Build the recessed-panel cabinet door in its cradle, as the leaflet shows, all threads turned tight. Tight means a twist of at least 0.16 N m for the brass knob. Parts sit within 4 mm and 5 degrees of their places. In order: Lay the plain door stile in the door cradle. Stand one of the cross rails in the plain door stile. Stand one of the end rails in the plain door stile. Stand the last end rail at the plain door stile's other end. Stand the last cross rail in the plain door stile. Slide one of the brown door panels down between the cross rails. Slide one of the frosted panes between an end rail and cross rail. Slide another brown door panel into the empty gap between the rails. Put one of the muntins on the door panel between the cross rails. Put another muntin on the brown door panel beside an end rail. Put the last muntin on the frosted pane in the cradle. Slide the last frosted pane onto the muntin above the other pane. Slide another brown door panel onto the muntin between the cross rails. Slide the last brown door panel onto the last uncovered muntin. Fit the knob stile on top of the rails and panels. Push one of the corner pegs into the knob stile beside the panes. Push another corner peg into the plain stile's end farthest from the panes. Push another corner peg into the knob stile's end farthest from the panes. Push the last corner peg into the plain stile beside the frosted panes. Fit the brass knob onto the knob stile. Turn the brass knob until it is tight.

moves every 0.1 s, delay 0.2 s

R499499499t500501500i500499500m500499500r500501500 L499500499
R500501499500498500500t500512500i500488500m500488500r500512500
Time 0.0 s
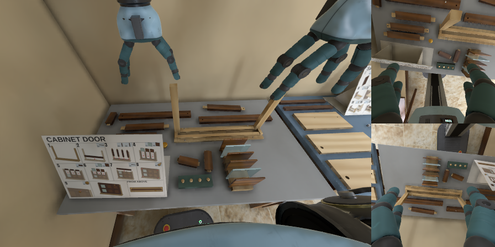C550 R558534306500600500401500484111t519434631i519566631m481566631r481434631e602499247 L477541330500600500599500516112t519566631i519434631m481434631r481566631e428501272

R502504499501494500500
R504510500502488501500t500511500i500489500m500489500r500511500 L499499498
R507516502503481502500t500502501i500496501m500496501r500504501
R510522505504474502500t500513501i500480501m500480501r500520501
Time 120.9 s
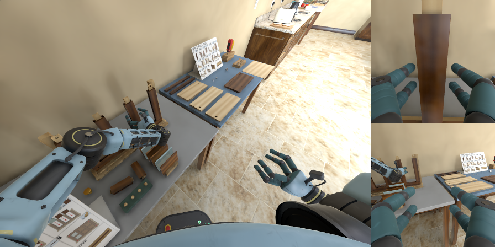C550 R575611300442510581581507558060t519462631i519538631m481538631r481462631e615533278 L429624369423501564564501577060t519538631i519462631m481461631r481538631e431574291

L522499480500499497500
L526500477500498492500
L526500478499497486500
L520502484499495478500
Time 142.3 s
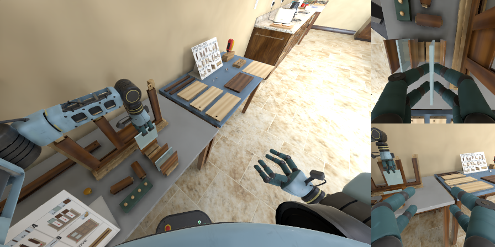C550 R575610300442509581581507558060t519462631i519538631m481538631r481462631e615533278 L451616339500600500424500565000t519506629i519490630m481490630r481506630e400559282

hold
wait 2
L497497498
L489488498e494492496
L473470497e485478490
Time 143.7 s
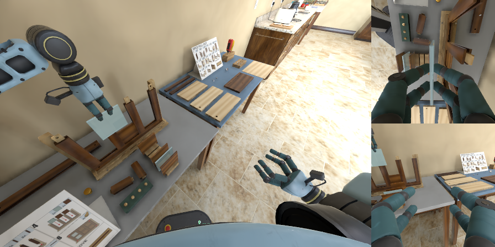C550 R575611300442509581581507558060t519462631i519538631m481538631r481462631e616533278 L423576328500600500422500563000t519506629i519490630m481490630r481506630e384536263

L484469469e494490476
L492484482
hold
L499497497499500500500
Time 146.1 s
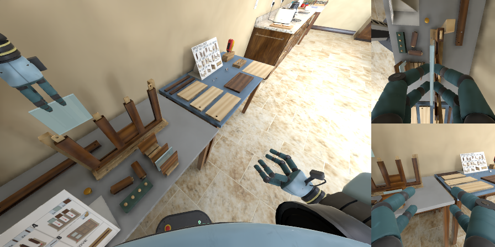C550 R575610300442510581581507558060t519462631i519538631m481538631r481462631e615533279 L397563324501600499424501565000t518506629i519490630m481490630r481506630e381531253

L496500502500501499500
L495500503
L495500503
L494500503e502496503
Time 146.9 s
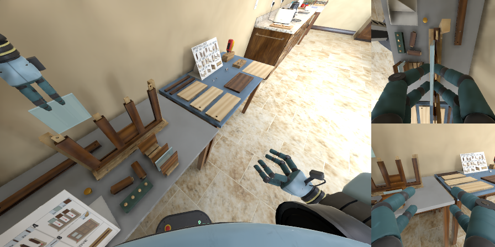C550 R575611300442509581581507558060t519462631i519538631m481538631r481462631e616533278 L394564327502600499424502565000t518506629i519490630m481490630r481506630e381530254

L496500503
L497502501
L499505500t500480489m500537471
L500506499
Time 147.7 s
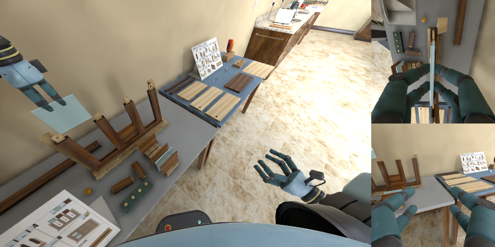C550 R575611300442510581581507558060t519462631i519538631m481538631r481462631e616533278 L392567328503600499424503565000t518506630i519491630m481490630r481506630e382531255

L500506499
L500506498
L501506498
L501506498
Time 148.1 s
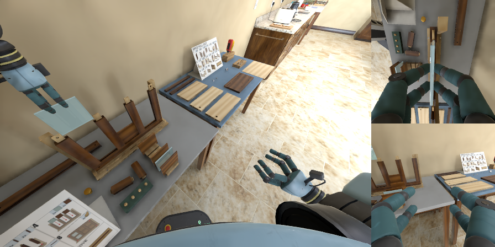C550 R575611300442510581581507558060t519462631i519538631m481538631r481462631e616533278 L392569328503600499424503565000t518506630i519491630m481490630r481506630e381532255

L500506499
L500506499
L500506499
L500506498
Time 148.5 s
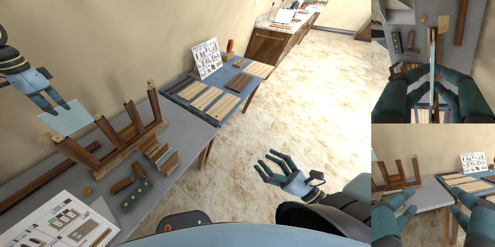C550 R575611300442510581581507558060t519462631i519538631m481538631r481462631e616533278 L392572328503600499424503565000t518506630i519491630m481490630r481506630e381533255

L500506498
L500506498
L500504499
hold
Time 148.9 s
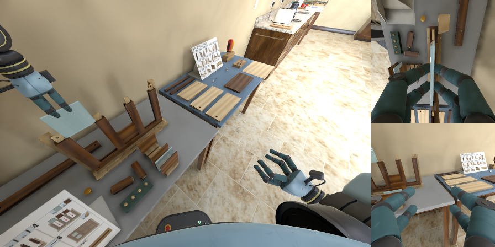C550 R575611300442510581581507558060t519462631i519538631m481538631r481462631e616533278 L392574328503600499424503565000t518506630i519491630m481490630r481506630e380534254

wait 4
L501498499
hold
hold
hold
L501503498t501482490i499533477m499535474r499467475
L501508498t501486493i499528482m499530480r499472480
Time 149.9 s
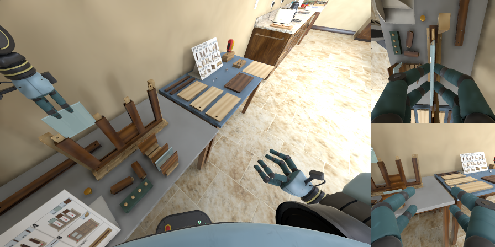C550 R575611300442510581581507558060t519462631i519538631m481538631r481462631e616533278 L393575328503600499424503565000t518506630i519491630m481490630r481506630e380535254

L500516498t500488495i499524486m499527483r499476484
L500523499t500490496i499522488m499524486r499478486
L500529499t500491497i499519490m499522488r499480488
L501532498501500501500t500492497i499518491m499521489r499481489e497507496
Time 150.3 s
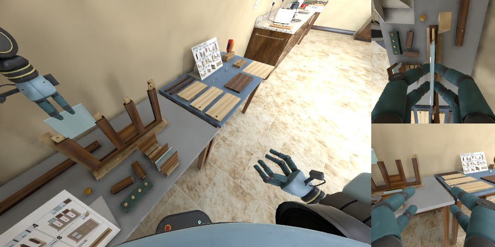C550 R575611300442510581581507558060t519462631i519538631m481538631r481462631e616533278 L393578328503600499424503565000t519507630i519490630m481490630r481506630e380536254

L501534498504500504500i499516492m499519490r499482490
L502534497507500508500i499516492m499519490r499482490
L502534497510500512500t500493497i499515493m499518491r499483491
L503533496513500514500i499515493m499518491r499483491
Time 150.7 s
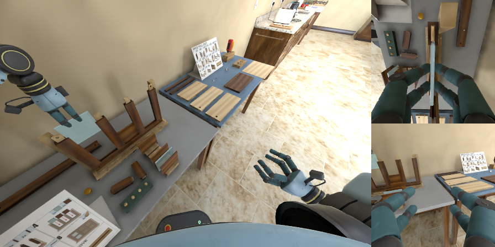C550 R575611300442510581581507558060t519462631i519538631m481538631r481462631e616533278 L393589328501600500424501565001t519507631i519490630m481490630r481507631e379538253

L504533496515500516500i499514493m499517491r499483491
L504533496515500516500
L504534497513501513500i499513494m499516492r499483491
L503535497510501510500i499512494r499483490
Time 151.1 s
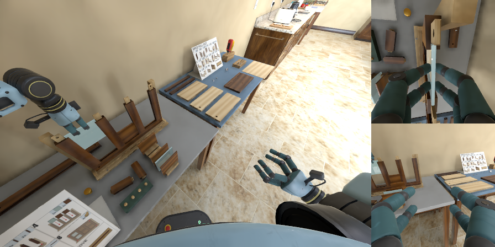C550 R575611300442510581581507558060t519462631i519538631m481538631r481462631e616533278 L393601328485598513426480564001t519508631i519490630m481491630r481508631e376542248

L502537498506500506500i499512495m499514493r499482490e500506502
L501539498503500504500i499512495m499514493r499482490
L501540499
L500539499
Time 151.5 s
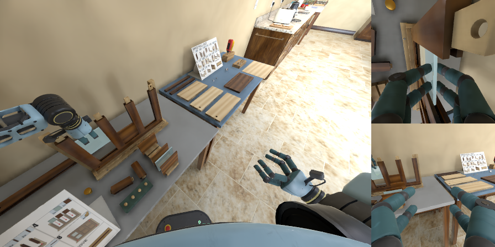C550 R575611300442510581581507558060t519462631i519538631m481538631r481462631e616533279 L394613328472593525430463561001t519509631i519491629m481491629r481509631e375546247

L500535498501500500500
L500530499t500491496i499511496m499513494r499482490
L500523498
L500516499
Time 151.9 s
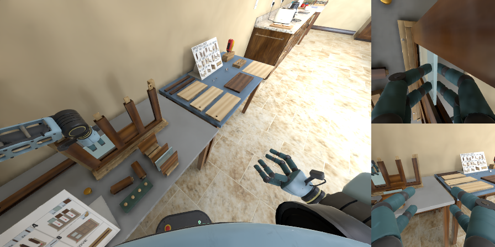C550 R575610300442510581581507558060t519462631i519538631m481538631r481462631e615533279 L394626327471592525430461560001t519509631i519491629m481491629r481509631e376548250

L500511499
L500508499
L500506499
L500504499
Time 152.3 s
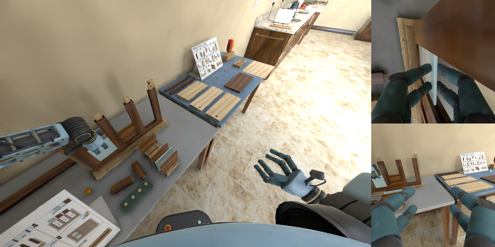C550 R575610300442510581581507558060t519462631i519538631m481538631r481462631e615533279 L394633327471592526430461560002t519509631i519491630m481491629r481509631e377550252

Lm499512495r499481490
L499502499
hold
hold
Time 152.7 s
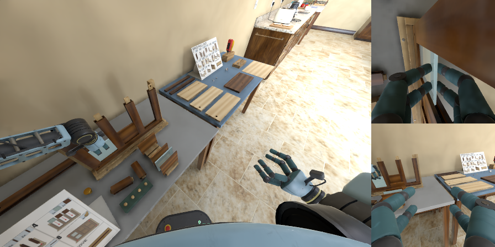C550 R575611300442509581581507558060t519462631i519538631m481538631r481462631e615533279 L394635328471592526430461560001t519509631i519491629m481492629r481509631e377551253

L499500499
Lt500490495i499510496r499481489
hold
hold
L500499499
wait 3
L499500499t500493497i500507498m500508497r500486493
Lt500498499i500502499m500502499r500496498
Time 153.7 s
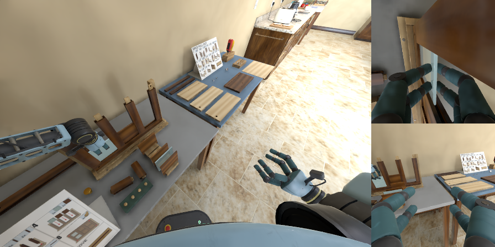C550 R575610300442510581581507558060t519462631i519538631m481538631r481462631e615533279 L394634328471592526430461560002t519509631i519491630m481491629r481509631e377551252

Lt500501500i500499500m500499500r500501500
Lt500503500i500497500m500497500r500503500
Lt500506499i500494500m500494500r500506499
Lt500517499i500482501m500481501r500517499
Lt500514500i500485501m500485501r500515499
Lt500509500i500490501m500491501r500510500
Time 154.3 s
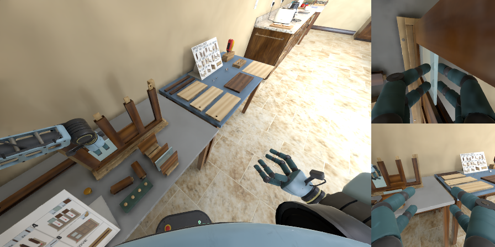C550 R575610300442510581581507558060t519462631i519538631m481538631r481462631e615533279 L394635328471592526430461560011t519514631i519487630m481487629r481514631e377551252

Lr500503500
hold
L500499499
L500497499
L500494498
L503487496m500499500
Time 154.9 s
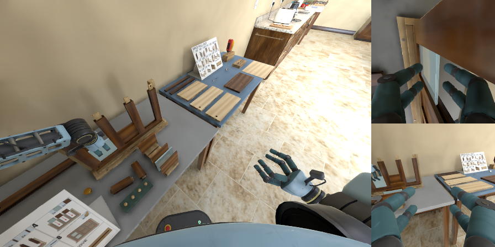C550 R575610300442510581581507558060t519462631i519538631m481538631r481462631e615533279 L394635328471592526430461560035t519526631i519474631m481475631r481526631e377551252

L508481492
L517475484
L525474476499500499500
L533477469496500496500
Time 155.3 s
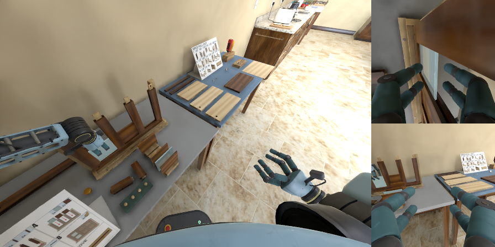C550 R575610300442510581581507558060t519462631i519538631m481538631r481462631e615533279 L395631327471592526430461560035t519526631i519474631m481475631r481526631e376550251

L536484465493500493500
L532493467490501490500
L526499472489501489500
L517504480489501489500
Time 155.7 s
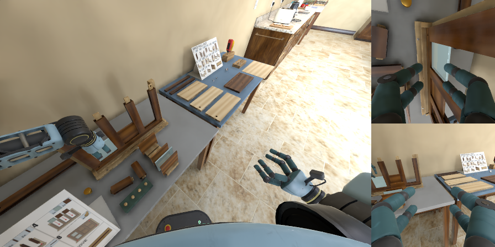C550 R575610300442509581581507558060t519462631i519538631m481538631r481462631e615533279 L405623318474594524429465561035t519526631i519474631m481474631r481526631e375549246

L510505486491500491500
L505504493
hold
L501500498499500499500
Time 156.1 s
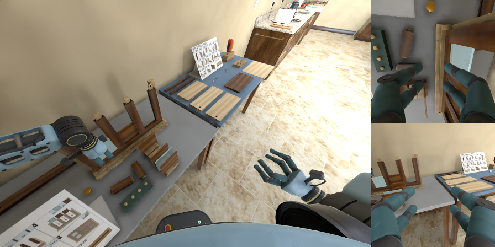C550 R575610300442510581581507558060t519462631i519538631m481538631r481462631e615533279 L412624310486598512426481565035t519526631i519474631m481474631r481526631e375549245

hold
hold
hold
B503497500
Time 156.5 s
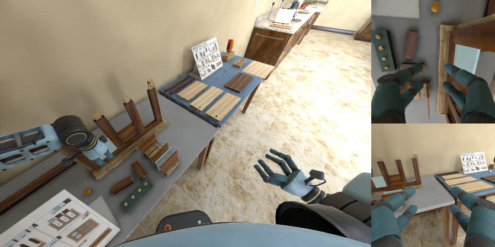C550 R575610300442510581581507558060t519462631i519538631m481538631r481462631e615533279 L413624309488599510426484565035t519526631i519474631m481474631r481526631e375549245

B510489500
B519478500
L503500503 B528467501
B535460501
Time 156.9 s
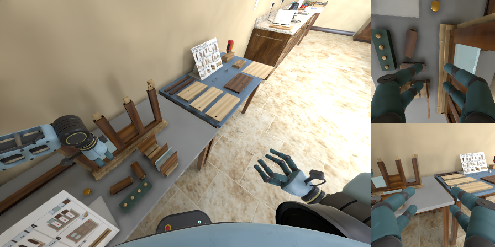C550 R575610301442509581581506558060t519462631i519538631m481538631r481462631e617533280 L413624310488599510426484565035t519526631i519474631m481474631r481526631e376549247

B539456501
B539454501
B537456501
B533462500
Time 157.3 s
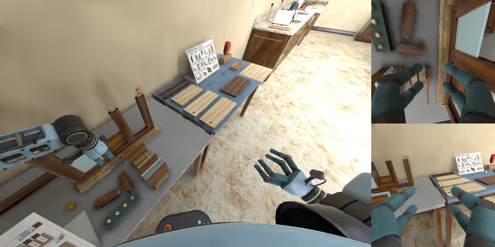C550 R575611300442510581581507558060t519462631i519538631m481538631r481462631e615533279 L413624309488599510426484565035t519526631i519474631m481474631r481526631e374549245

B527470500
B518479500
B508490500
hold
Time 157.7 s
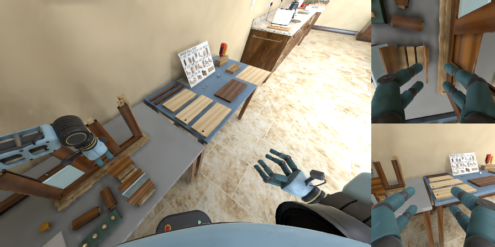C550 R575611299442510581581507558060t519462631i519538631m481538631r481462631e614533278 L412624309488599510426484565035t519526631i519474631m481474631r481526631e373549244

hold
hold
hold
hold
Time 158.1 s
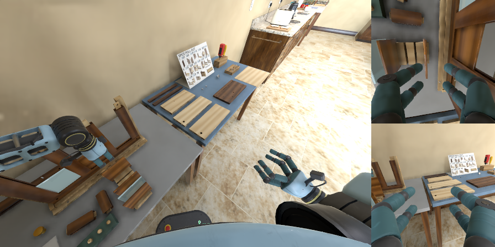C550 R575610300442509581581507558060t519462631i519538631m481538631r481462631e615533279 L412624309488599510426484565035t519526631i519474631m481474631r481526631e374549245

hold
hold
hold
hold
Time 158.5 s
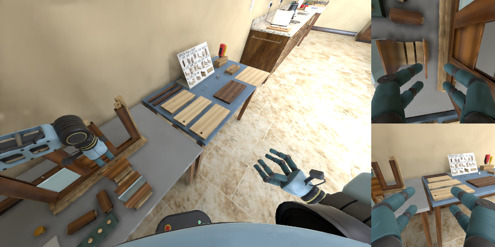C550 R575611300442510581581507558060t519462631i519538631m481538631r481462631e615533278 L412624309488599510426484565035t519526631i519474631m481474631r481526631e374549245

hold
hold
hold
L501501498498500498500
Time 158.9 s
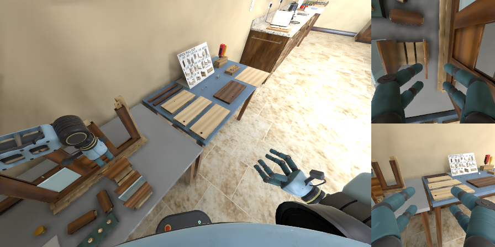C550 R575610300442510581581507558060t519462631i519538631m481538631r481462631e615533279 L413624309488599510426484565035t519526631i519474631m481474631r481526631e375549245

L501504498497499496500
L501509497495499494500
L501515497494499493500
L501519496494500492500
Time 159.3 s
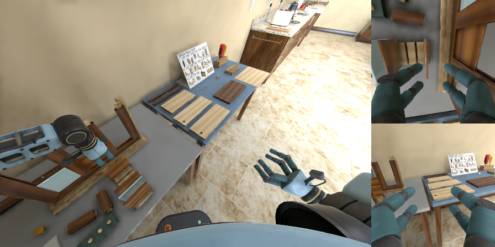C550 R575610300442510581581507558060t519462631i519538631m481538631r481462631e615533279 L413625309490599508425487565035t519526631i519474631m481474631r481526631e375549245

L501520496495500493500
L501517496
L501513498498500498500
hold
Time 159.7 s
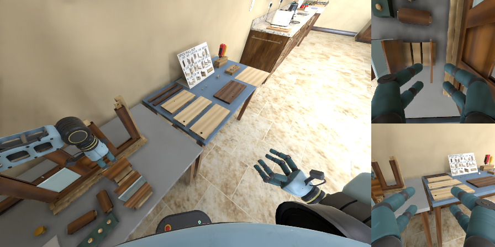C550 R575610300442510581581507558060t519462631i519538631m481538631r481462631e615533279 L413631308498600501424498565035t519526631i519474631m481474631r481526631e375550246

L500503499
hold
hold
L500502499t500496500i500505500m500504500r500495500
